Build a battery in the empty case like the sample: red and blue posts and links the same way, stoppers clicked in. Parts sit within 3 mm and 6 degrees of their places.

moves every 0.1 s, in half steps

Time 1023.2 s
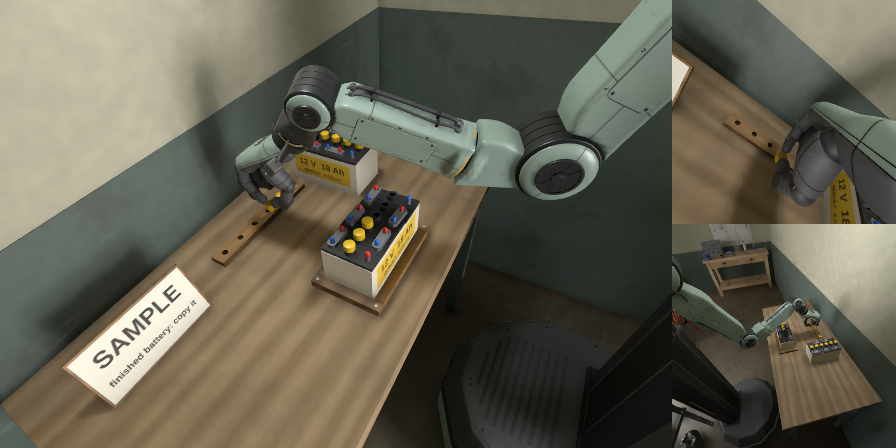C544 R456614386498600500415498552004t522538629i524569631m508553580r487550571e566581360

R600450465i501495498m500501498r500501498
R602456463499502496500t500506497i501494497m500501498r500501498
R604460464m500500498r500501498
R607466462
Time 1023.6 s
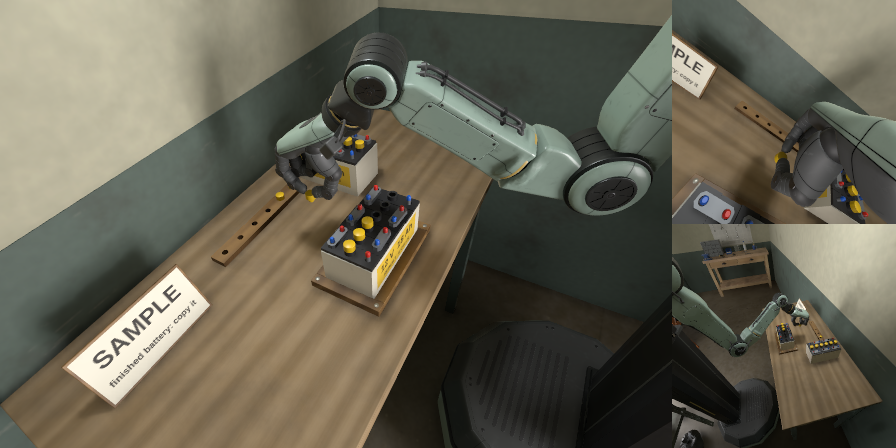C544 R478604378499600500415499553005t522538629i524569631m508554577r487551569e582586356

R609472461
R600488465498502498500
R585504470
R558518480
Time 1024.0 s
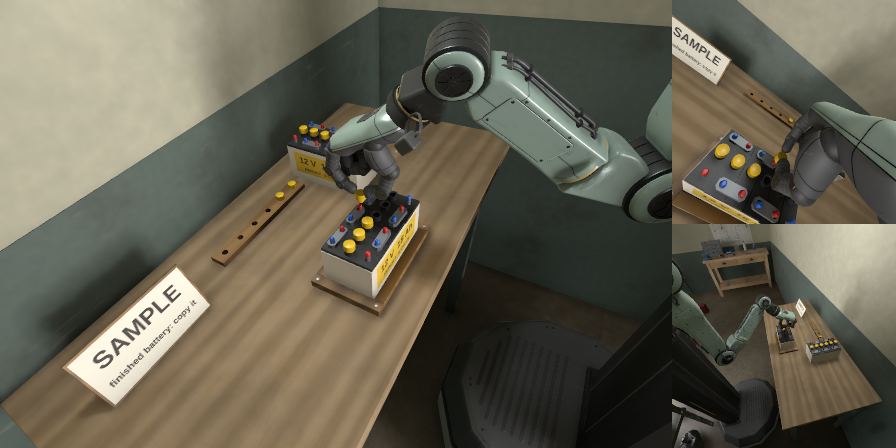C544 R499601370499600500416499554004t522538629i524569631m508554576r487552568e601589353

R529524490
R509518496t501505498i501495497
R502508498500500498500t500503499i500497498
R500502500m500500501r500499501
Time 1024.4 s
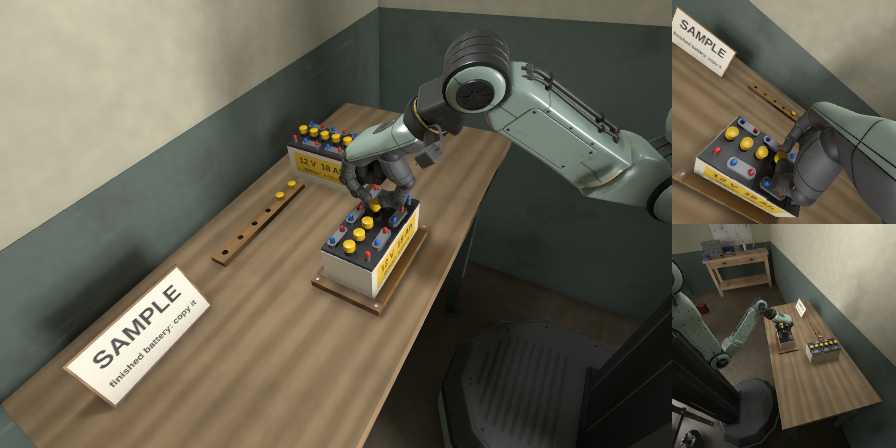C544 R503604369500600500416500554004t522538629i524569631m508554576r487552568e606589353

Rm500500503r500499502
Rr500499503
Rm500499503
hold
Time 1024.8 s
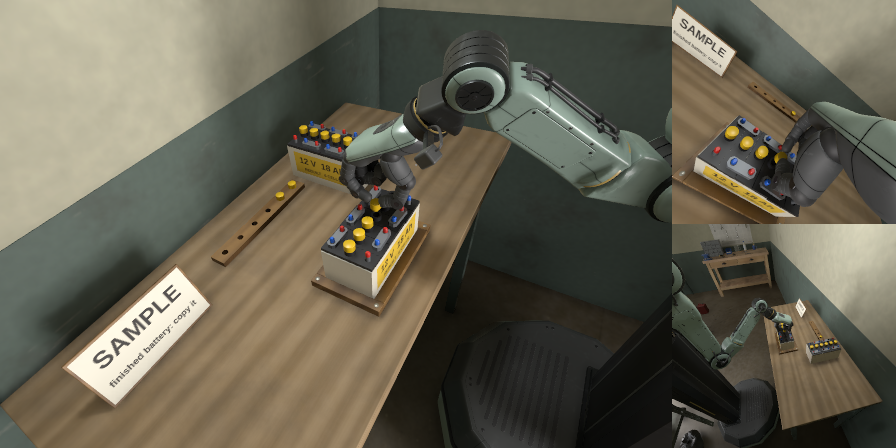C544 R503604369500600500416500554004t522538629i524569631m508553580r487550571e606589353

hold
R500502500
R500506500
R500508500
R500508502
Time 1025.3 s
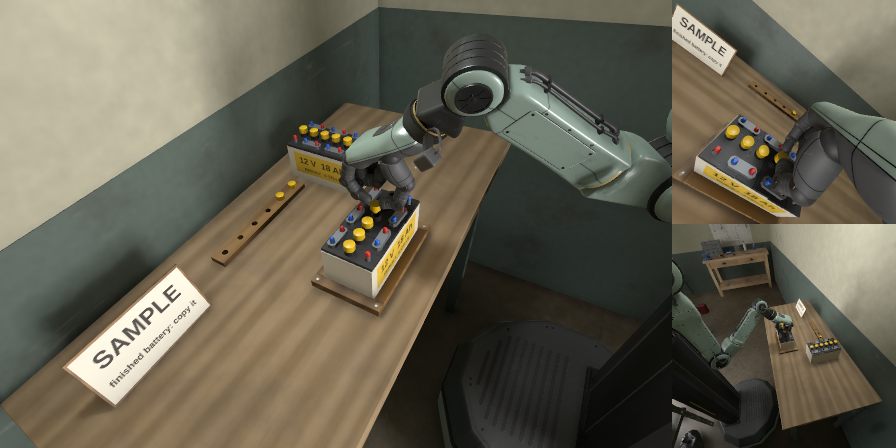C544 R503606369500600500416500554004t522538629i524569631m508553580r487550571e606589353

R500508502
R500510500
R502510500
R502510500
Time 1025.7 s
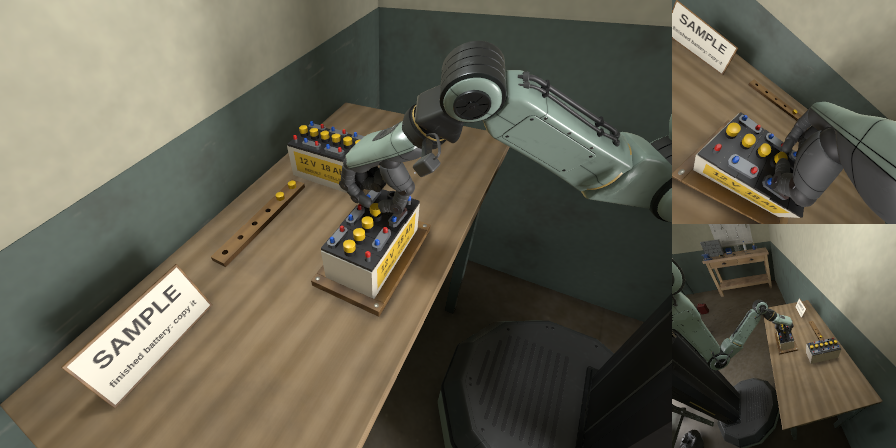C544 R503607369500600500416500554004t522538629i524569631m508553580r487550571e608589353

R500508498
R498506498r500500501
R498504500
R500506500
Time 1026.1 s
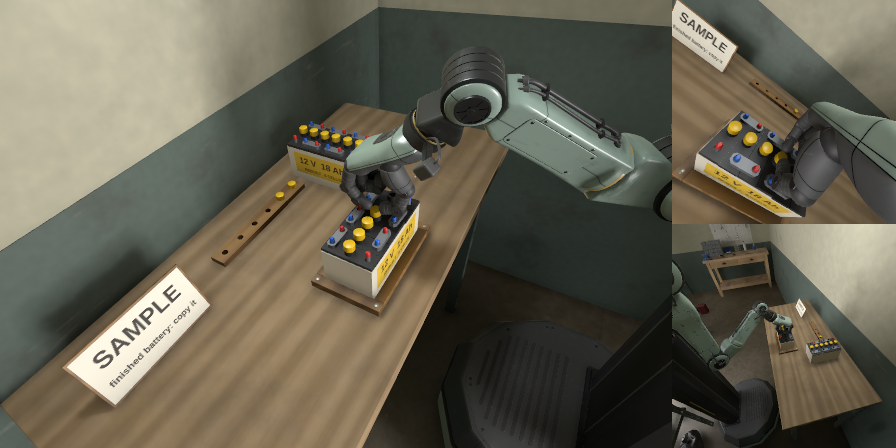C544 R503609369500600500416500554004t522538629i524569630m508553580r487550572e608589353

Rt501504499r500500499
Rt501505498m500501499r500500498
Ri501496498m500501497r500501497
Rt501506498i501495498
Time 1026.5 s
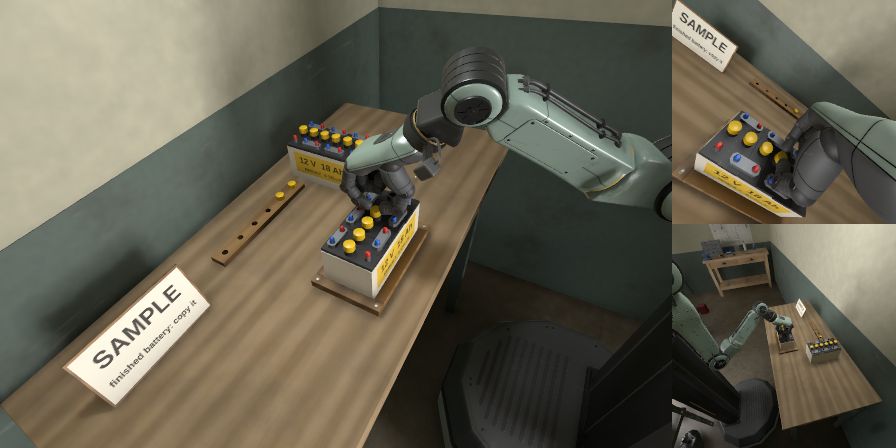C544 R503609369500600500416500554004t522538628i524569630m508553578r487551569e608589353

R500508500t502513495i502489495m500500499r499500500
R500512500t503521489i504481489m500500501
R500518500t504527485i505476485m501500500
R498524500i505476484m500500499r500501499
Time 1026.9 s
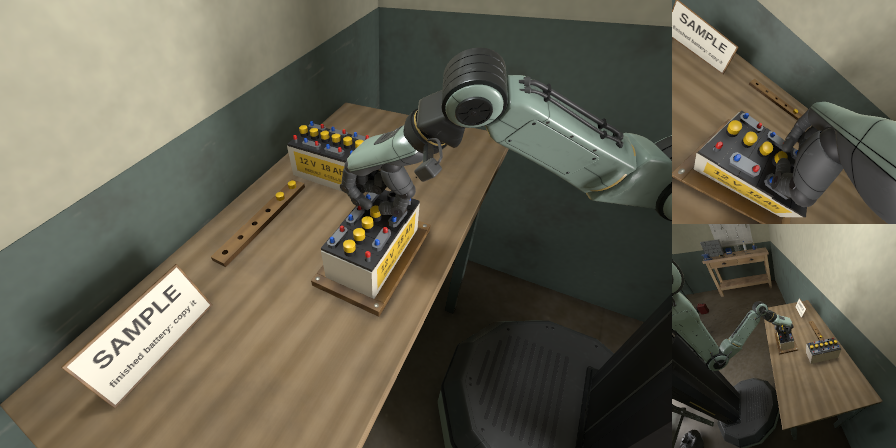C544 R503609369499600500416499554004t522538628i524569630m508553578r486551570e609589353

R498526500
R498528500m500501498r501501498
hold
R498528498
hold
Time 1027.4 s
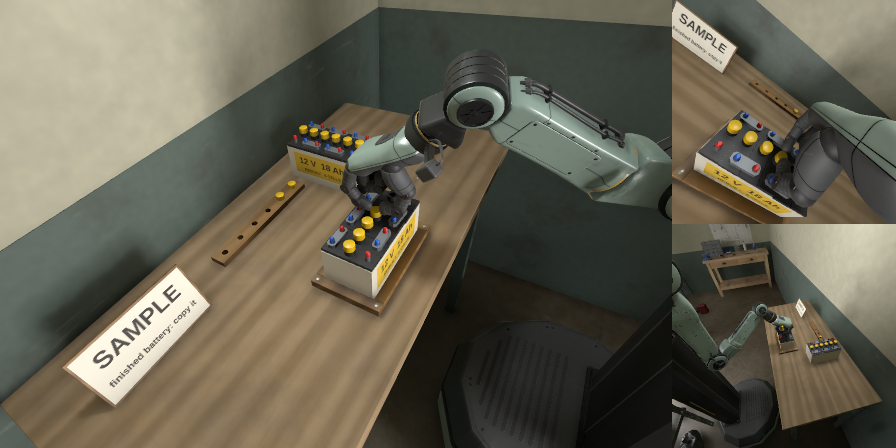C544 R503609369499600500416499554005t522538628i525570630m508554576r487552568e609589353

hold
R496502499t502515494i502487493
R496500499t501500500i500499500
R498502500t500499499i500500499
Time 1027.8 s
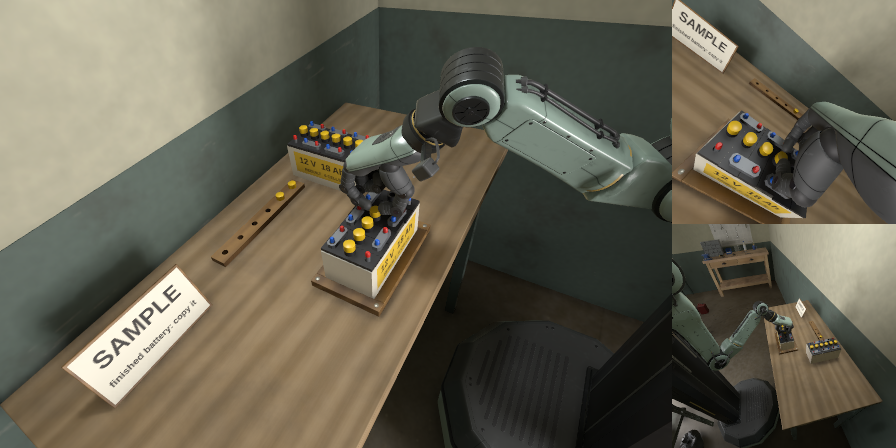C544 R503609369500600500416500554005t521538628i524569630m508554576r487552568e608589353

Ri500501500
Rt500498500i500502500
Rt500498500i500502500
R498498500t500498500i500502500
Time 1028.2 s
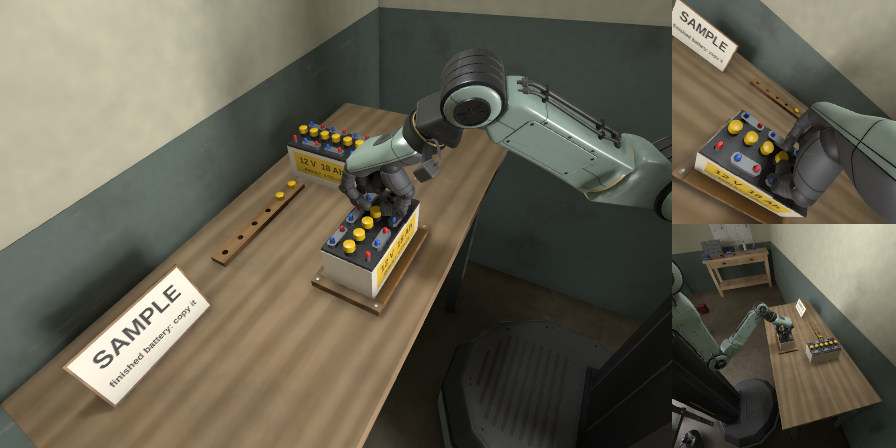C544 R503609369500600500416500554008t521536628i524571630m508554576r487552568e608589353

R498480502t500496500i499507500m500499506r500498505
R492464507t501498501m500499507r500497508
R472468523t501500501i499505501m500500507r500497508
R448482542500498500500m499500507r500499506
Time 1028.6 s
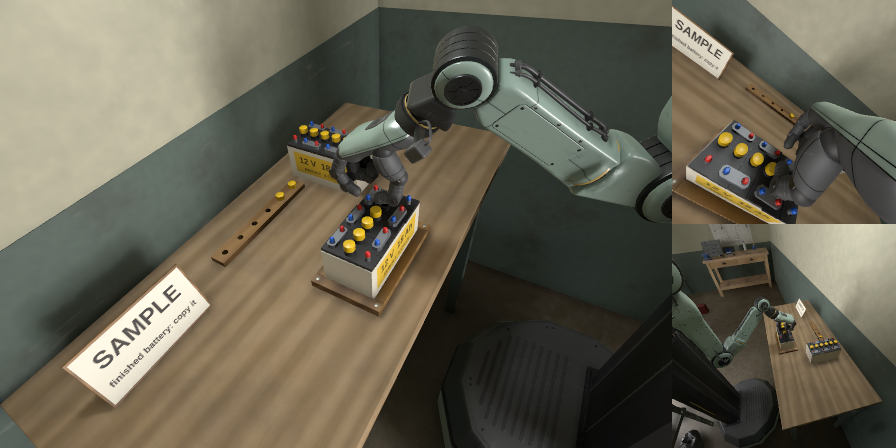C544 R499603372500600500416500554013t522534629i523578630m508554583r487548576e603589353

R423506563m499499506r500500504
R405526575m500499505r500500503
R403538579500498500500m500500502
R403544579m500500501
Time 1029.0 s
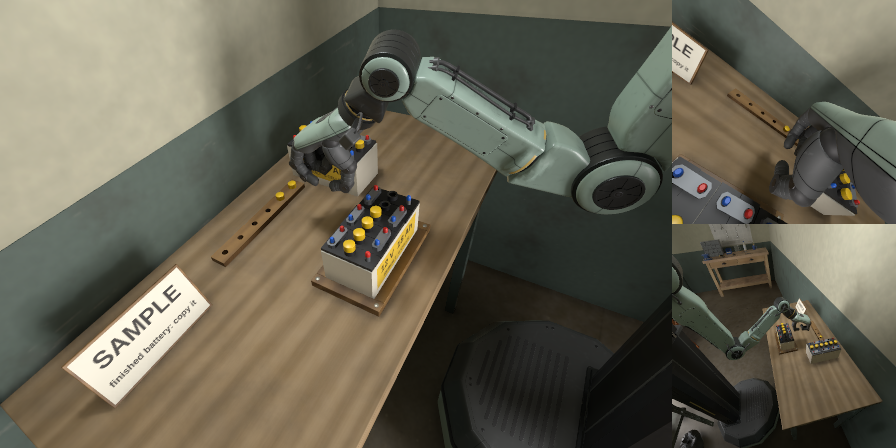C544 R479609389501600499415502552012t522534629i523578631m508553589r487548579e585587357

R405548575
R408550574
R415550569502498502500
R423546563
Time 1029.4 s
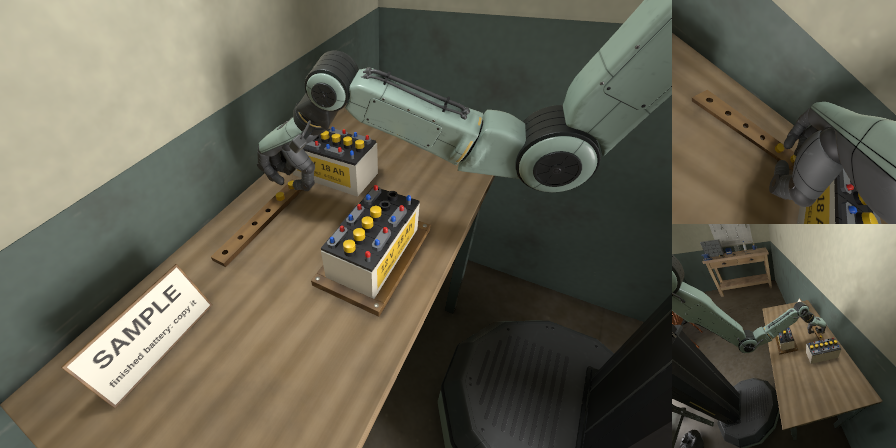C544 R459620404502600499414502552012t522534629i523578631m508552589r487548580e568581365

R443536547
R463524529
R485512513
hold
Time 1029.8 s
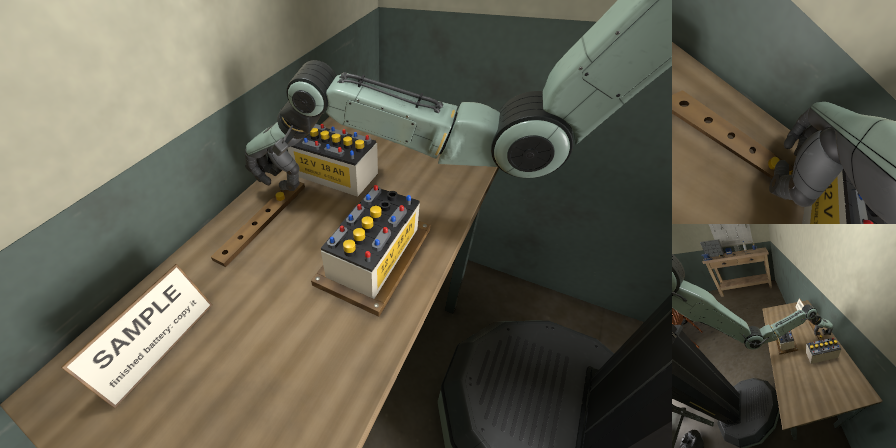C544 R452624410501600499414501552012t522534629i523578631m508552589r487548580e560577369

R500502498502500502500
hold
hold
hold
hold
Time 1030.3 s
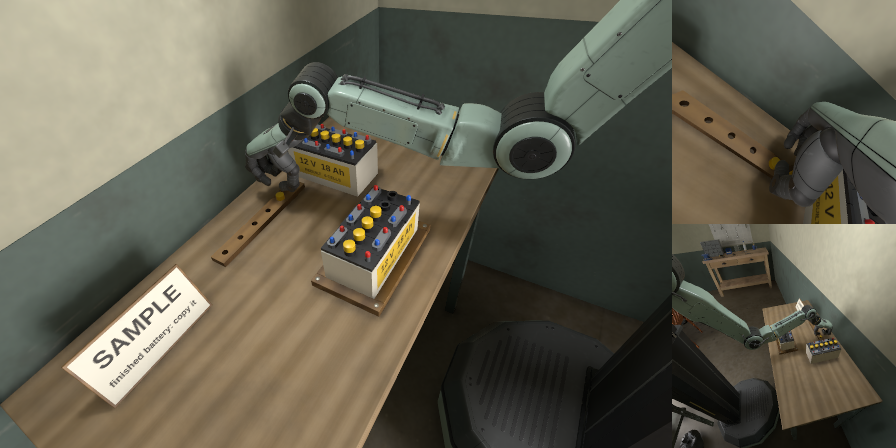C544 R452624410500600500414500552012t522534629i523578631m508552589r487548580e561578369

R502508500
R502518502
R502524502
R500524500
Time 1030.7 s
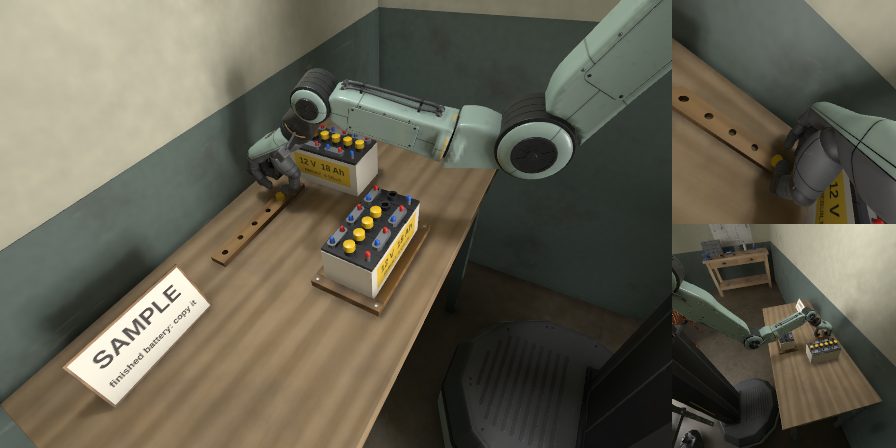C544 R453627410500600500414500552012t522534629i523578631m508552589r487548580e561578369

R500522500
R500514500
R500506500
hold
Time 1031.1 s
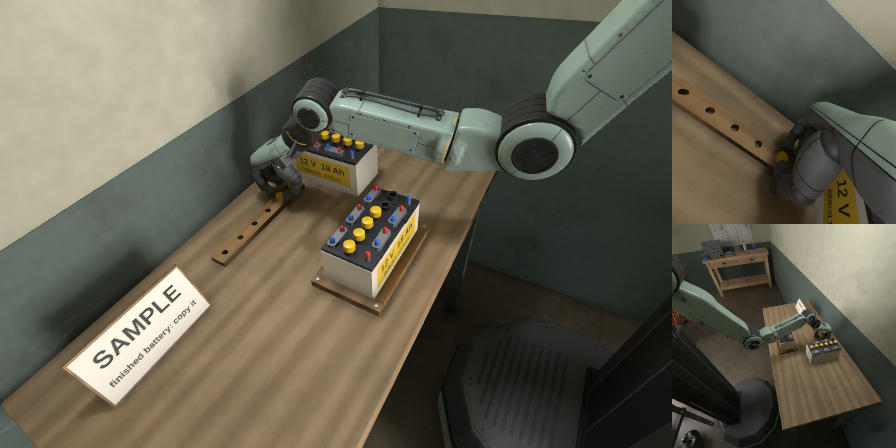C544 R453631410500600500414500552012t522534629i523578631m508552589r487548580e561578369

hold
R500500500
Rt500502500i500498500
Rt500505500i501495500
Ri501495500
Ri501495500
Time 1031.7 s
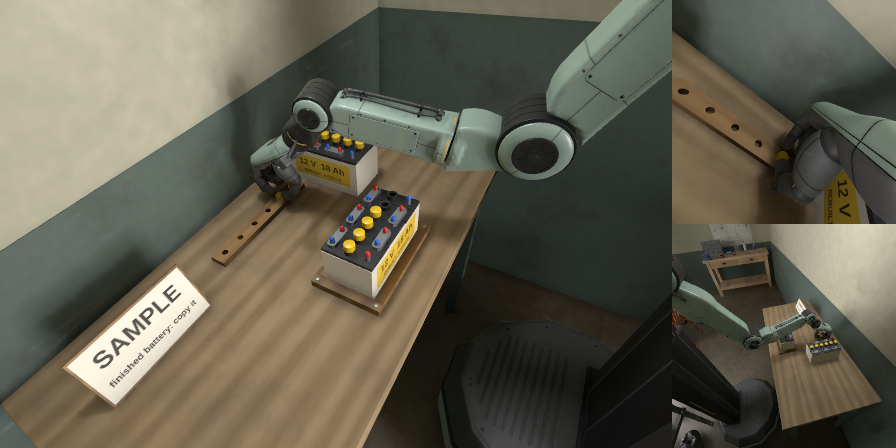C544 R453631410500600500414500552006t522538629i524574631m508552589r487548580e561578369

Rt500497500i500495500
Ri500495500
Ri500495500
Ri501495500
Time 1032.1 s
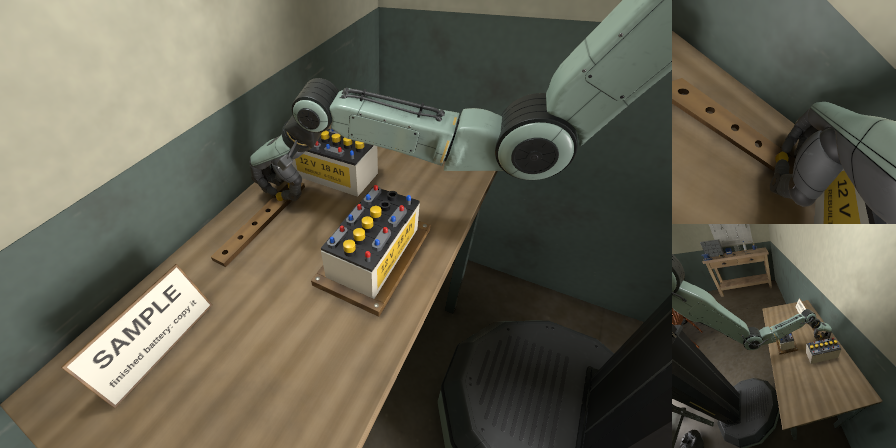C544 R453631410500600500414500552006t522535629i524569631m508552589r487548580e561578369

Rt500502499i500499499
Rt500504499i500498498m500500498r500500498
Rm500500496r500500496
Rt500504499i501496498
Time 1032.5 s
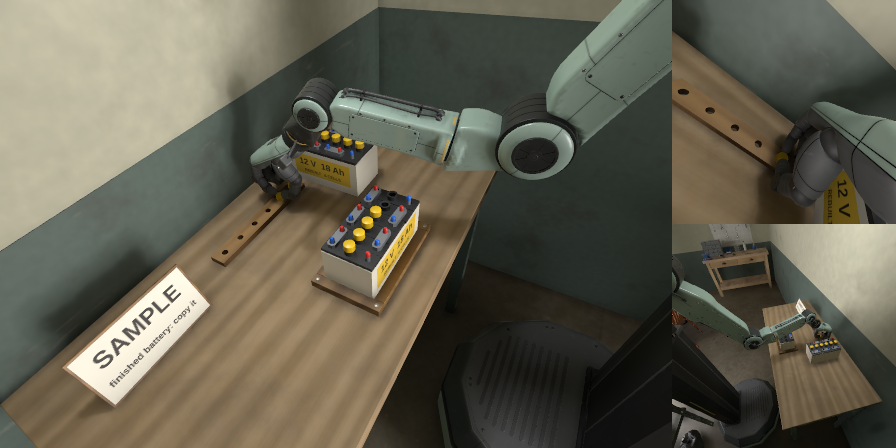C544 R453631410500600500414500552005t522537629i524569631m508553587r487548577e561578369

R500498500i501495498m500500496r500500496
R500486498t500502499i500496498m500500496r500500497
R505468495i500497498m500500496r500501497
R521450480
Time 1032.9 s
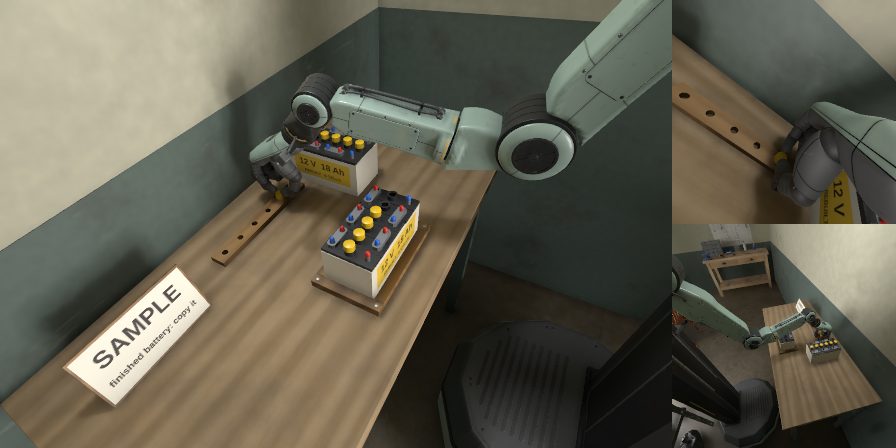C544 R453627410500600500414500552004t522537629i524568631m508553582r487549573e562578368

R539440462
R559438445r500501499
R572440436500502500500t501503498i501496498m500501499
R580444434m500501498r500501498
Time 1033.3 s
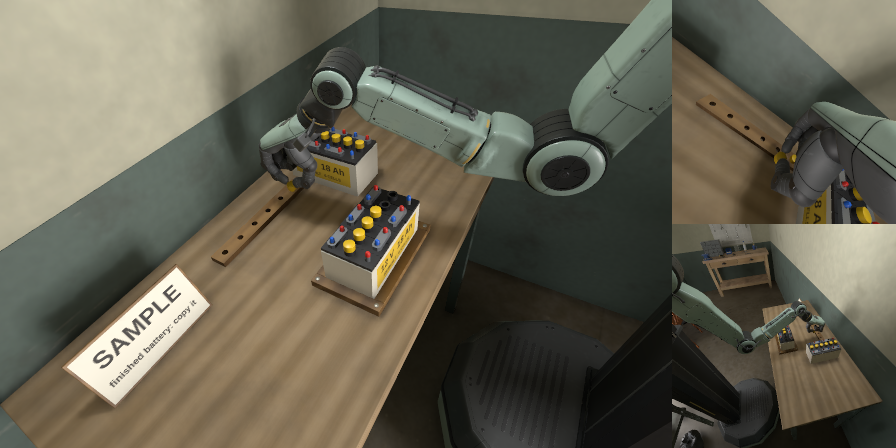C544 R465614399499600501415499552004t522537629i524568631m508553581r487550572e572583363

R586450435t500504498i501495498m500501497r500501497
R591456440498502498500t500505498m500500497
R595460443i501494497m500500497r500501498
R600466446
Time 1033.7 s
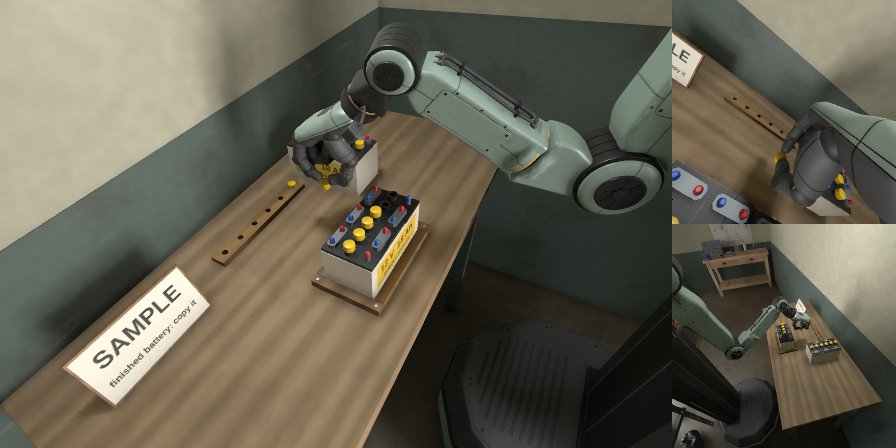C544 R484604386499600501415498553005t522537629i525568631m508554577r487551569e587587357

R603474451t500507497i501493497
R595490460498502498500
R581504469
R551518481
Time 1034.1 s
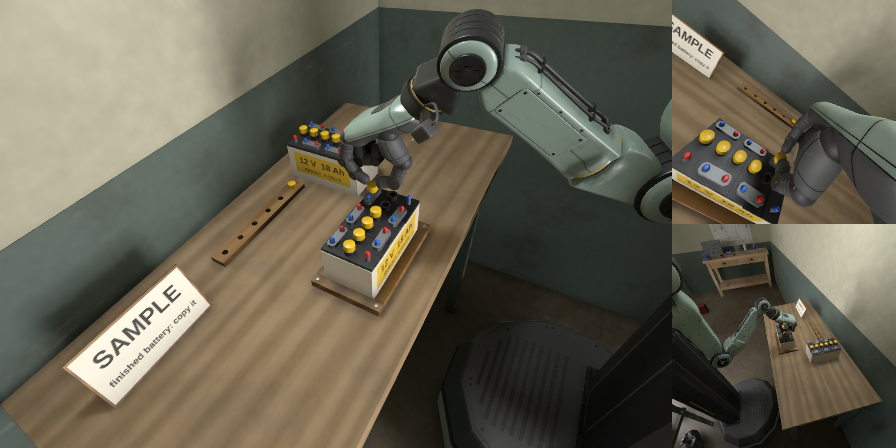C544 R504601376499600500416499554004t522537629i524568631m508554576r487552568e606589353

R525524491
R507518497t500506498r499500499
R500508500498500498500t501504498i501495498
R500502500t501503498i501496498m500500502r500499501
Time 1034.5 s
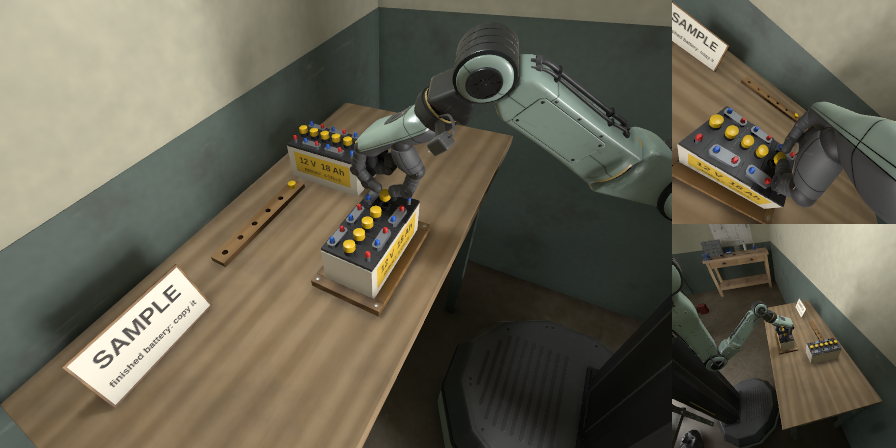C544 R508604375500600500416500554004t522537629i524568631m508554576r486552567e610589352

Rm500500503r500499503
Rm500500503
Rm500499502r500499502
hold
hold
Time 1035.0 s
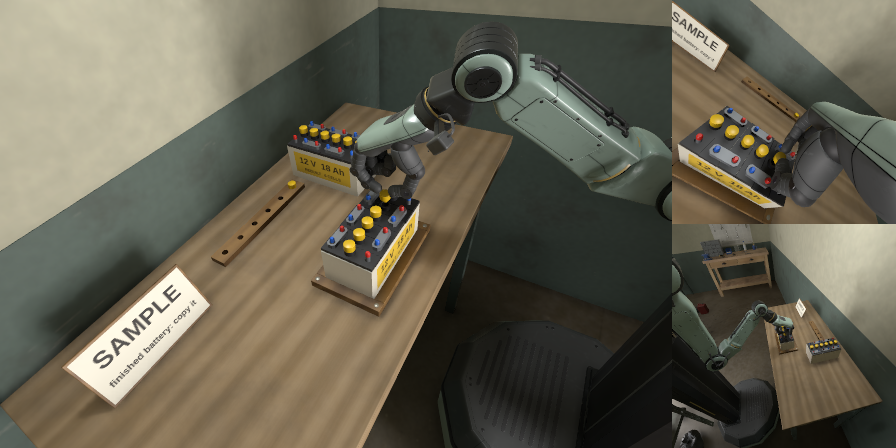C544 R508604375500600500416500554004t523537629i525568632m508553580r486550571e610589352

hold
R498504500
R498508502
R498508502
R498508500502500500500
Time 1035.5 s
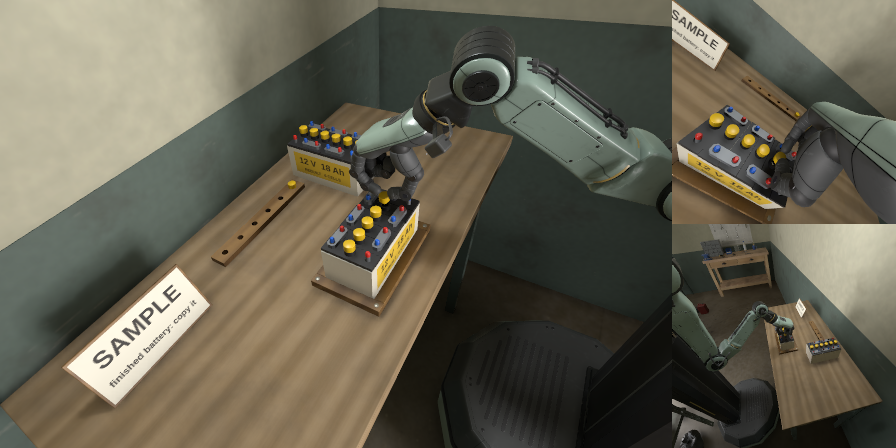C544 R507606375500600500416500554004t523537629i525568632m508553580r486550571e610589352

R500508500
R500510500
R502508500
R502506500
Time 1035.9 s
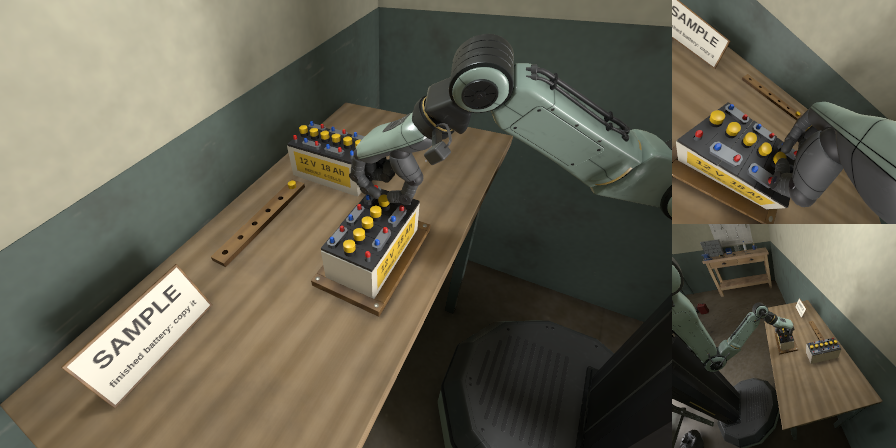C544 R507608375500600500416500554004t523537629i525568632m508553580r486550571e611589352

R500506500
R500506500
Rt500503499m500500501r500500501
Rt500504499i501495498
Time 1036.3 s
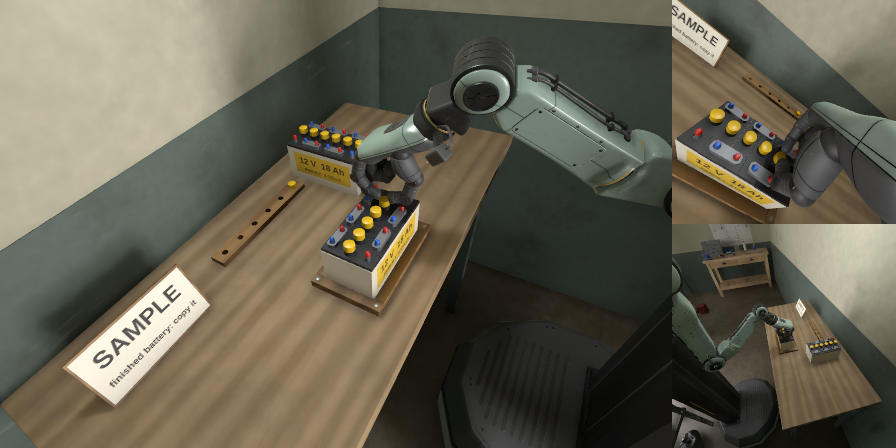C544 R507608376500600500416499554004t522537629i525568631m508553580r486550571e612588352

Ri501494497m500501499r500501499
R500504500t500505498m500501497r500501498
Rt500507497i501493497r500501497
R500508500t501514493i502486492m501500500r501500500
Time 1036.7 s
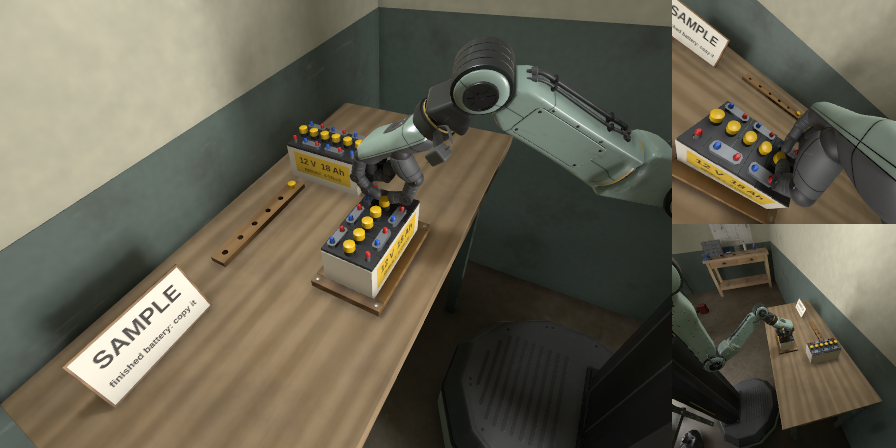C544 R507608376500600500416499554004t522537629i525568631m508554578r486551569e612588352

R500514500t503523488i505478486m500500501r500500501
R500520500t504528484i506474482m500500499r500500499
R500524500
R500526500
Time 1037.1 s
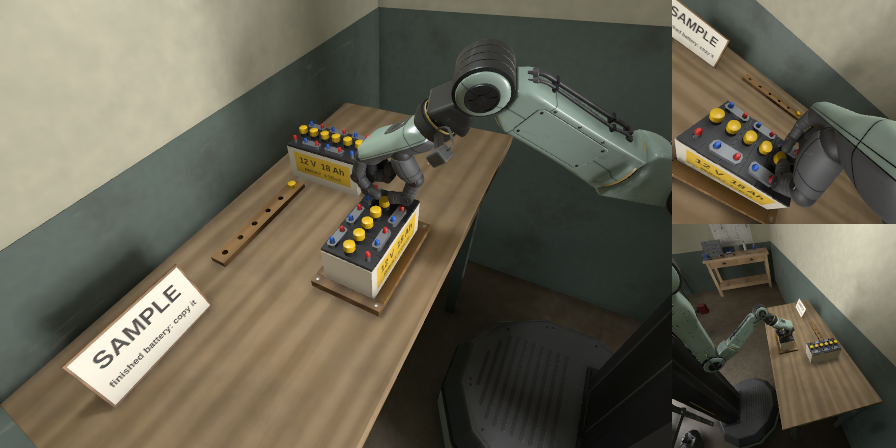C544 R507609376499600500416499554004t522537629i524568631m508554577r486551569e613588352

R498528500m500500499r500501499
R498530500
hold
hold
R496502499t503519491i504482489
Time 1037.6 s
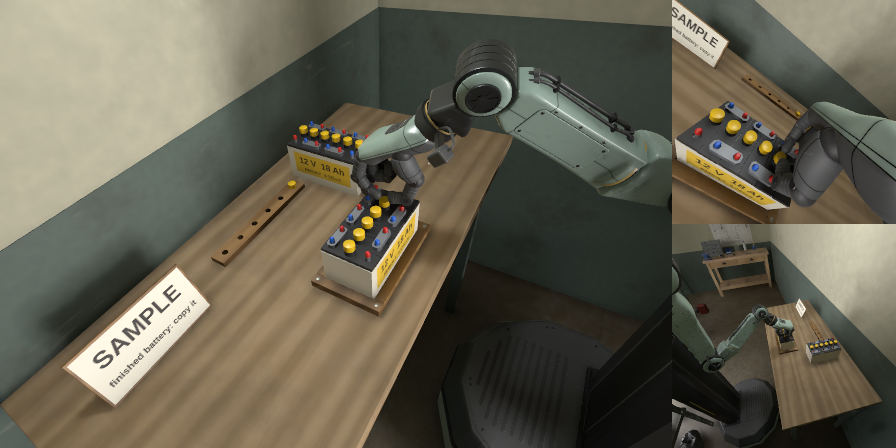C544 R508609376499600500416499554004t522538629i524568631m508553576r486552568e613588351

R498500500t501505498i501495498
R498502500500500498500t500499499i500500499
Ri500501500
Rt500498500i500502500
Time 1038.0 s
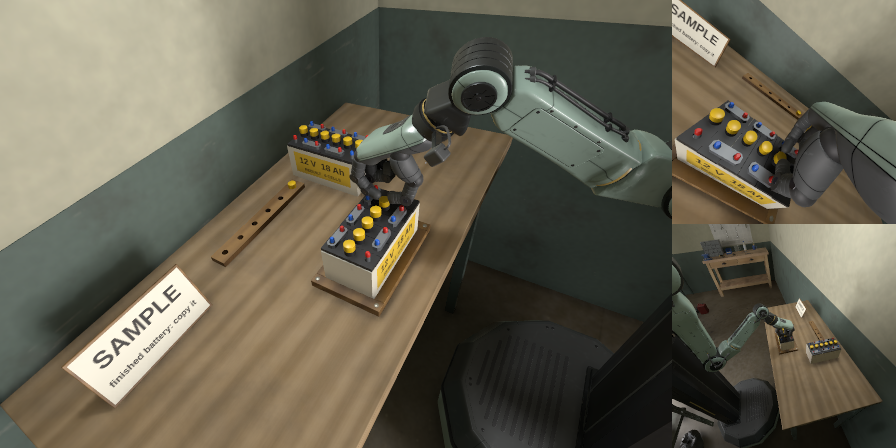C544 R507609376500600500416500554005t522537628i524569631m508553576r486552568e612589352

Rt500498500
Rt500496500i499504500
Rt500498500i499506500m500499505r500498504
R502490500i499506499m500500507r500499506
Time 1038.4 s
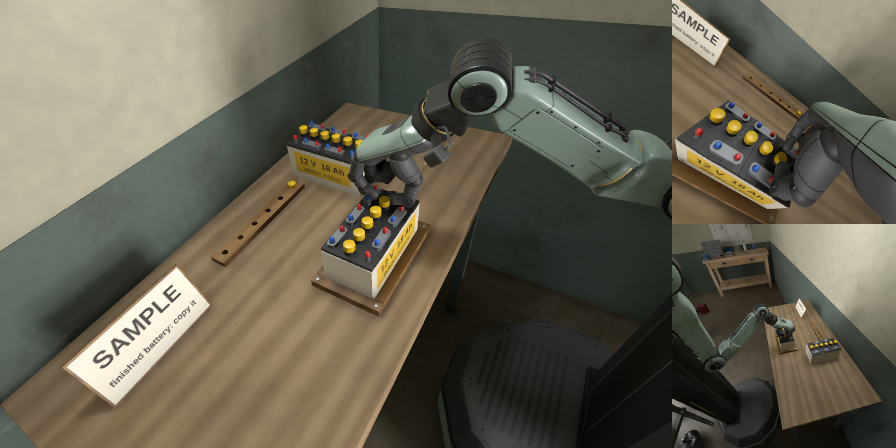C544 R507609376500600500416500554011t522533628i524574631m508553579r486551570e612589352

R500476500t500499500i499506499m500500507r500499506
R488468510500498500500t501500500m500500507r500499506
R472472525502496498500i500502500m500499506r500498505
R452486543502494498500t500501500r500498504
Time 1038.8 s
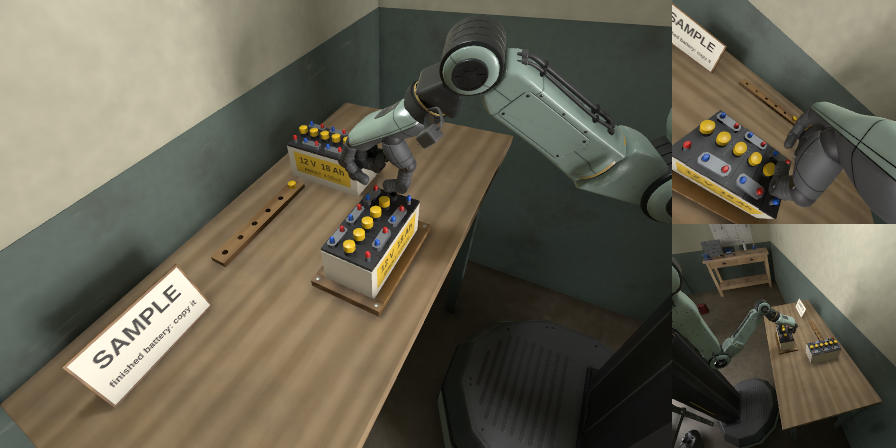C544 R503603379501600501415500552013t522533628i523579630m508552588r486549578e606589353

R434504559502492498500r500499503
R421520569502492498500
R418532574504492499500
R418538574504490499500
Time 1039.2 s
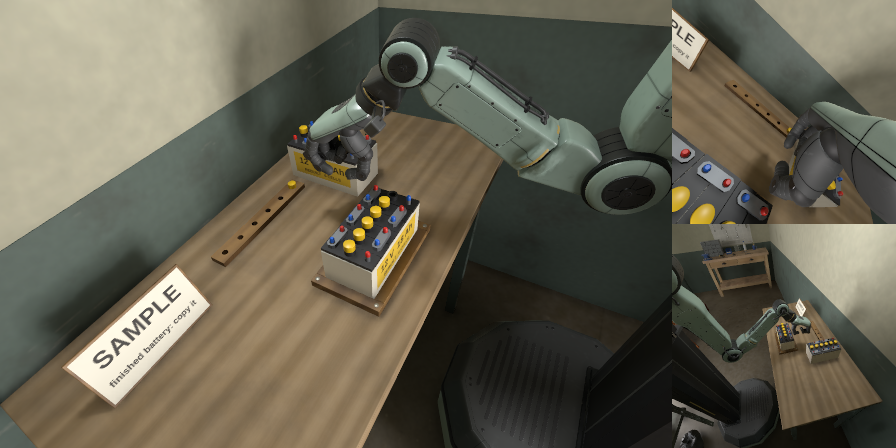C544 R486608394503600503411501546013t522533628i523579630m508552589r486548580e589588357

R418542574504490499500m500500501
R418546572506490499500
R419548570506490501500
R424546567506492501500
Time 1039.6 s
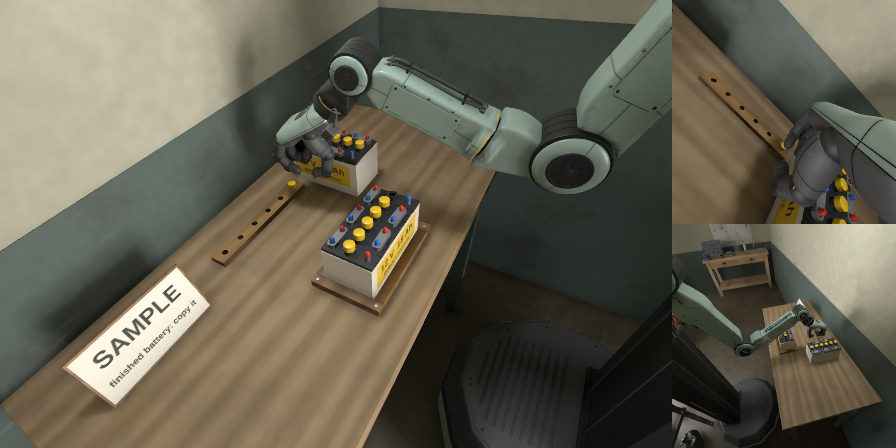C544 R469618410504600506408501539013t522534628i523579630m508552590r486548580e574583366

R434542559504494501500
R451532545503494503500
R467522530503496503500
R482512517
